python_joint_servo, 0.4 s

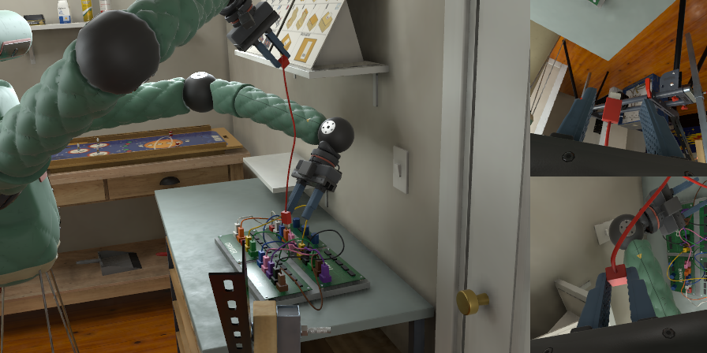R joints 137 54 -106 117 90 -79 -28, 719 -243 620, 64 0 -77, -77 -1 -64, 19. L joints 97 -1 -103 67 -39 84 82, 731 -291 265, -59 -23 -77, 36 -93 0, 49. Torso joints 773. Base. Camera 262 -1561 745, 28 92 -28, 95 -31 -5
right.servo_j([2.396, 0.937, -1.842, 2.042, 1.562, -1.386, -0.486])
right.gripper.move(0.019)
left.servo_j([1.700, -0.012, -1.793, 1.173, -0.681, 1.472, 1.433])
left.gripper.move(0.049)
torso.move(0.773)
base.move(0.000, 0.000, 0.000)

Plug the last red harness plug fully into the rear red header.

right.gripper.move(0.000)
left.servo_j([1.704, -0.008, -1.795, 1.186, -0.685, 1.459, 1.441])
